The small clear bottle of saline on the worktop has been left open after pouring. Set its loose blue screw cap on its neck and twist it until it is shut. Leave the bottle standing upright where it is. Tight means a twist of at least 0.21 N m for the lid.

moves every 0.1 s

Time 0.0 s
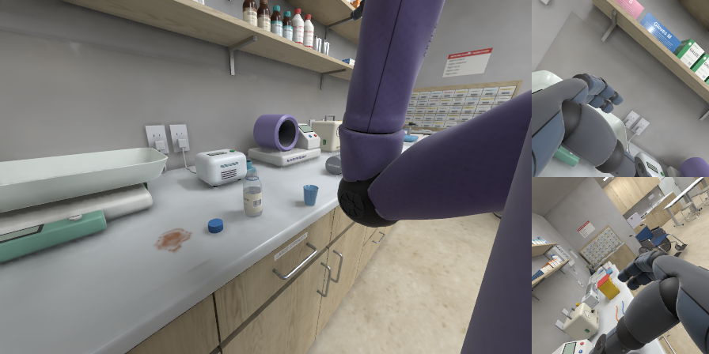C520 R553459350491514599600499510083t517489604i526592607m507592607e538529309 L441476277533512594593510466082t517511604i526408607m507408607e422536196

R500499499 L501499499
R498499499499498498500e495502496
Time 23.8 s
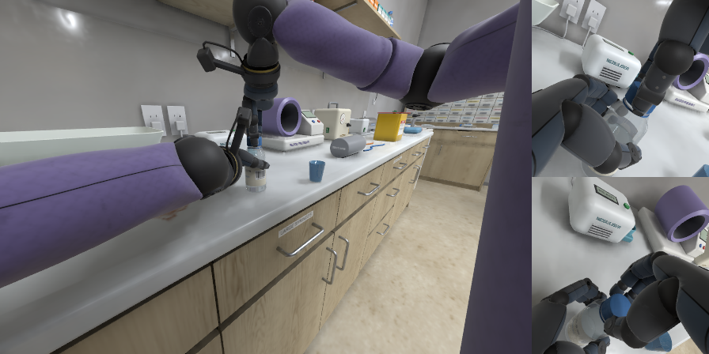C520 R492514349500600500498500600022t514521605i526559606m507559606e567488333 L492528348568534565569500428038t517485606i526431606m507431606e446513236

hold
Rt506520494i500486495m500492498 Lt501480495i500515496m500509498
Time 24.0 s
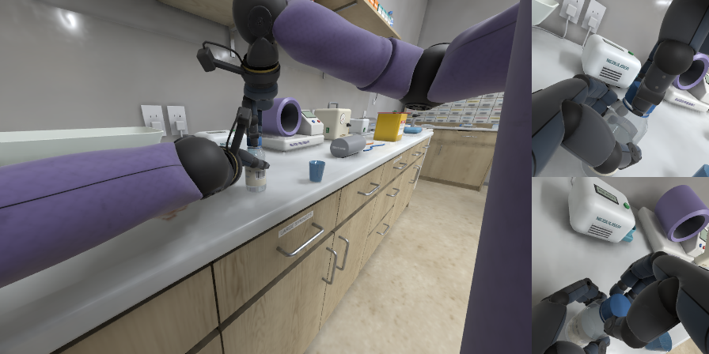C520 R492514349500600500498500600022t514521605i526559606m507559606e567488333 L492528348568534565569500428038t517485606i526431606m507431606e446513236

Rt500501500i500501500m500501500 Lt499500500i500499500m500499500
Rt500498500i500502500m500502500 Lt500502500i500498500m500498500
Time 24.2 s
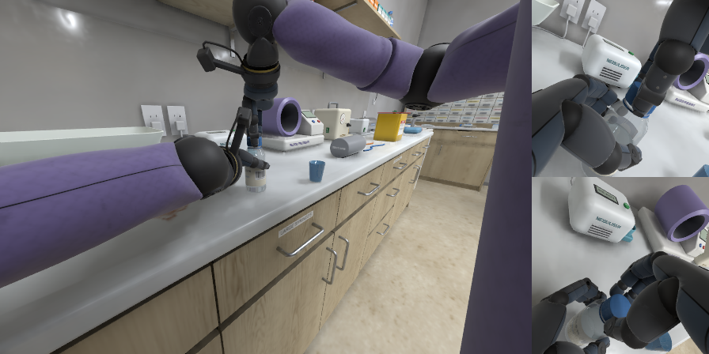C520 R492513349500600500498500600025t514519605i526560607m507560607e567488333 L492528348568534565569500428041t517487605i526430606m507430606e446513236

Rt500496500i500504500m500504500 Lt500504500i500496500m500496500
R500496499t501490500i500510500m500510500 Lt501512500i500490500m500490500
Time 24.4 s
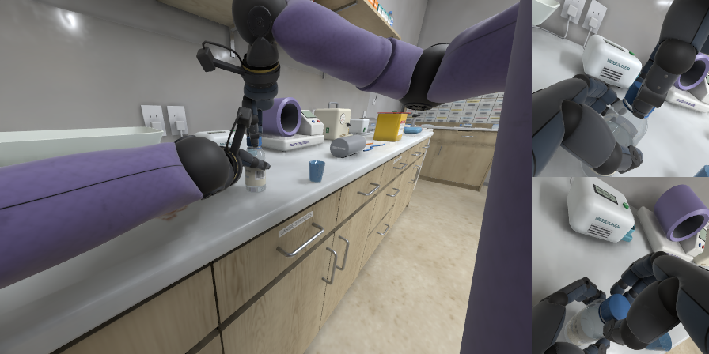C520 R492513349500600500498500600029t514517605i526562607m507562607e567488333 L492528348567534565570500428045t517489606i526428606m507428606e446513236

R500494498t503477499i500521499m500523499 Lt501525498i500480500m500477499
R500489497502499501500t503477500i500522500m500522500 L498498496t500523498m500480500
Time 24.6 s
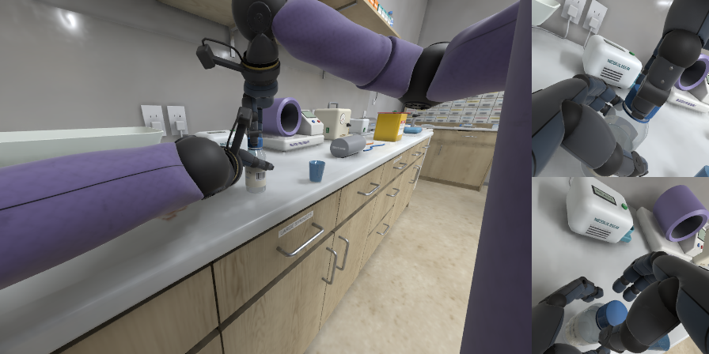C520 R492512349500600501499499600054t515505606i526575607m507575607e566487333 L492528348567534566570500428072t517503606i526415607m507415607e446513236

R501484497503497501500t502484500e503489501 L495498494t500514498m500487500e492498499
R503479496507493502500t501494500e511483500 L490498490i500496500m500496500e484496497
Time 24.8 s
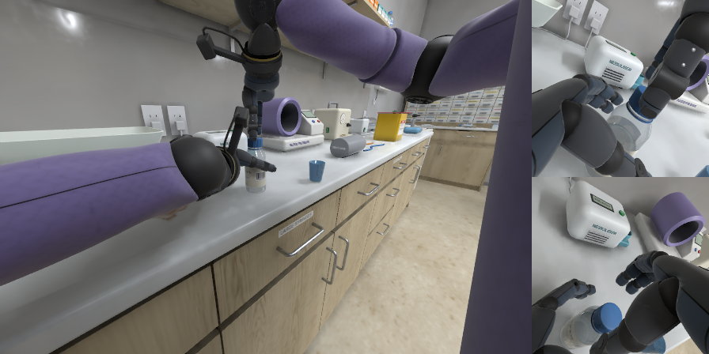C520 R493508349499600504495496600074t517494605i526584607m507584607e567485333 L491528346567534566570500429082t517511604i526408607m507408607e444513235

R504476493510488504500e517486499 L486497485e478498492
R506473489513484506500 L481496480e472501487
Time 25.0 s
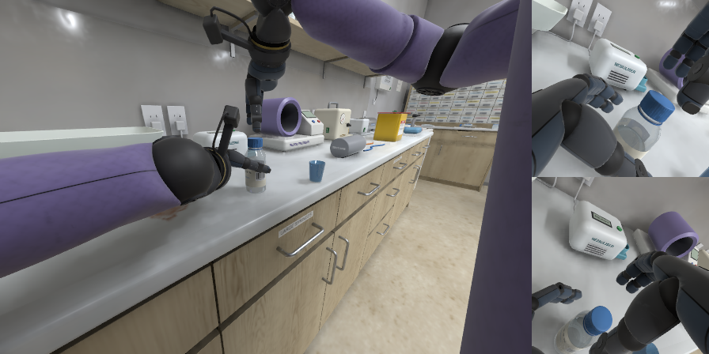C520 R494503348494599512485487598075t517495606i526585607m507585607e571482333 L487528343567534566570500429082t517511604i526408607m507408607e440513234

R508471486516482506500 L476494476e468502484
R510472484517482507500 L473490474e467502480
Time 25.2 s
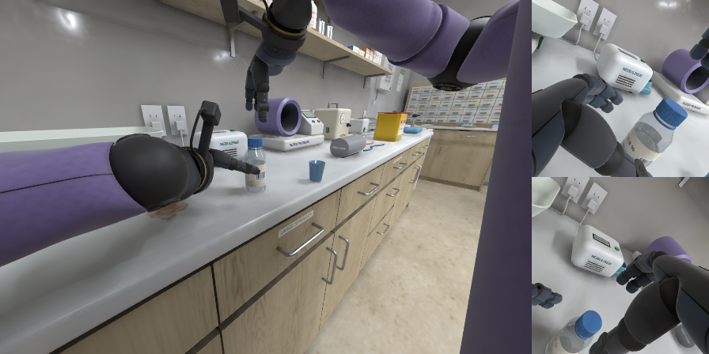C520 R496497345487596524473473593075t517495606i526585607m507585607e577480332 L482527337567534566570500429082t517511604i526408607m507408607e432513230

R512474483516482507500 L472485473
R512478483513484505500 L475483474
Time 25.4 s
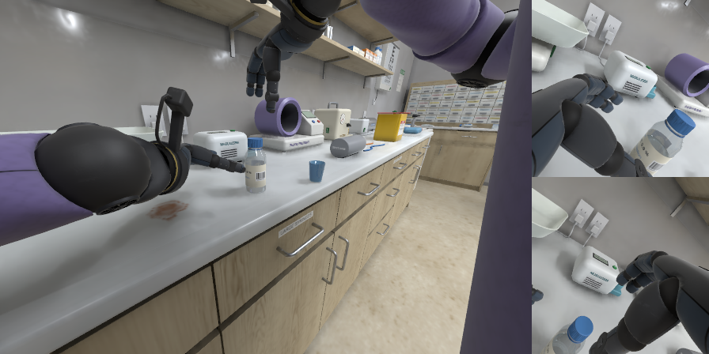C520 R498492342479592533463461584075t517495606i526585607m507585607e585479329 L476523332567534566570500429082t517511604i526408607m507408607e425513225

R511483484511488504500 L478482478
R507488489507493503500 L484485484
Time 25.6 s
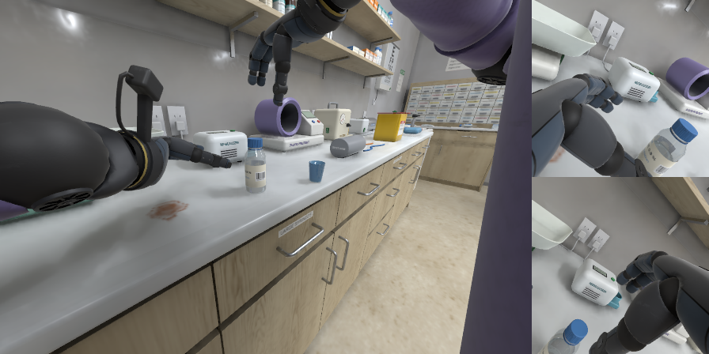C520 R500489339475589537458455579075t517495606i526585607m507585607e591479327 L472521328567534566570500429082t517511604i526408607m507408607e419512221

R504492493503496501500 L491490490
R502495496 L496495495
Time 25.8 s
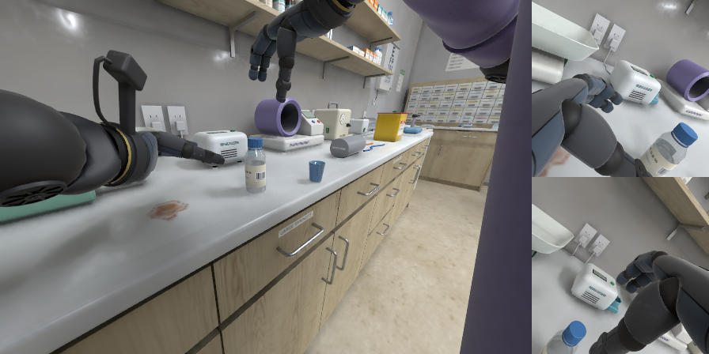C520 R501488338472588538456453577075t517495606i526585607m507585607e594478326 L470519326567534566570500429082t517511604i526408607m507408607e417511219

hold
hold
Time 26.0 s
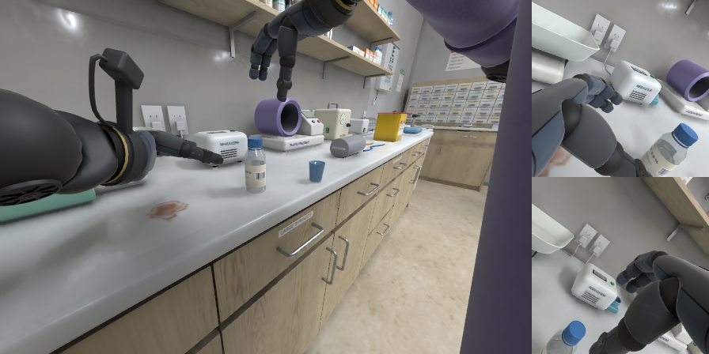C520 R501487338472588538456453576075t517495606i526585607m507585607e594478326 L470518326567534566570500429082t517511604i526408607m507408607e416511219

hold
hold
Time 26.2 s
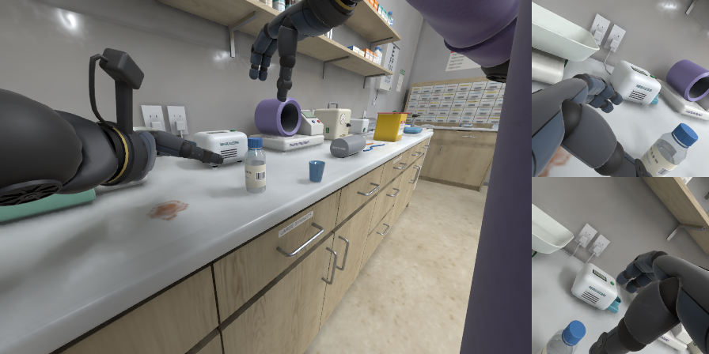C520 R501487338472588538456453576075t517495606i526585607m507585607e594478326 L470518326567534566570500429082t517511604i526408607m507408607e416511219

hold
hold
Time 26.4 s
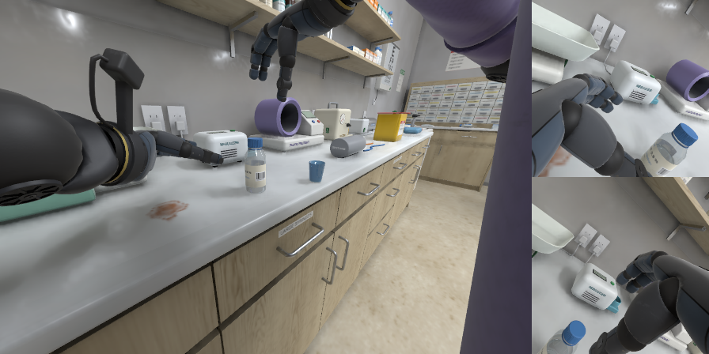C520 R501487338472588538456453576075t517495606i526585607m507585607e594478326 L470518326567534566570500429082t517511604i526408607m507408607e416511219

hold
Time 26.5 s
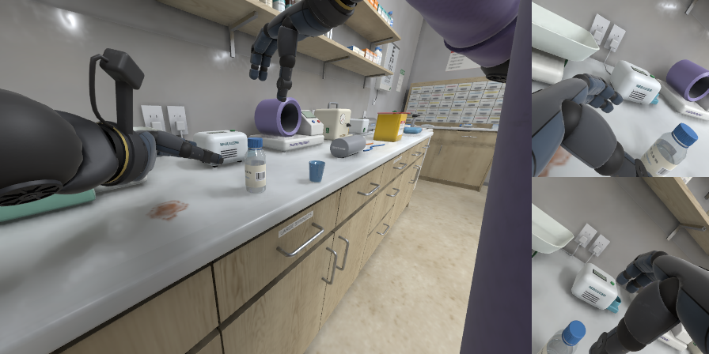C520 R501487338472588538456453576075t517495606i526585607m507585607e594478326 L470518326567534566570500429082t517511604i526408607m507408607e416511219

hold
R500499498
done
